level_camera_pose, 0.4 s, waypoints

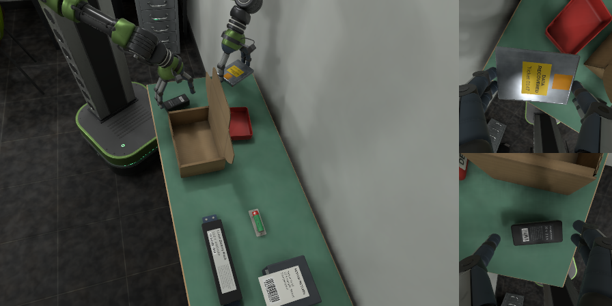R -106 825 717, 14 97 -21, -84 0 -55, 113, tips 0 -66 146, 12 65 147, -12 64 147. L 93 744 790, 12 99 -12, -69 0 -73, 111, tips 0 64 146, 12 -64 147, -12 -64 146. Base. Camera 876, 9 86 51, 99 -10 0
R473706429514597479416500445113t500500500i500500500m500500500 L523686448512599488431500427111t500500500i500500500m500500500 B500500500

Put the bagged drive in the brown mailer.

R473714429514597478416500446113 L523686448512599488431500427097t500487502i500514502m500511502
